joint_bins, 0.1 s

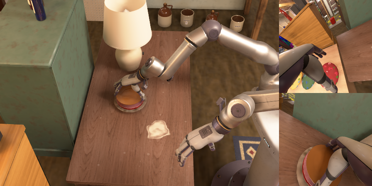R joints 2 53 85 -92 29 98, 726 -284 51, 5 1 -100, 90 -44 4, 106, tips 17 -23 129, 29 120 135, 6 121 135, -18 115 134. L joints -14 13 110 -54 36 53, 538 245 284, 0 0 -100, -99 -11 0, 106, tips 17 12 136, 28 -115 137, 6 -116 138, -18 -116 134. Camera 802 874 1286, -8 -68 -72, -99 14 -3

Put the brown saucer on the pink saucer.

129 129 128 125 127 131 255 128 128 128 128 128 128 128 128 128 128 128 128 128 128 128 128 128 128 255 128 128 128 128 128 128 128 128 128 128 128 128
